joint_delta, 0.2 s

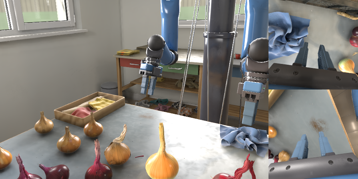R joints -17 -7 125 -7 -100 -57, 430 -133 111, 33 -1 -94, -90 30 -32, 31. L joints 14 7 111 4 -103 -103, 506 309 114, 26 0 -97, 97 0 26, 29. Torso joints 656. Base. Camera 1262 435 452, -75 -58 -31, -60 80 -3

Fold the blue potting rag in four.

R439528475488471608500 L507515482501500494500 B500500500
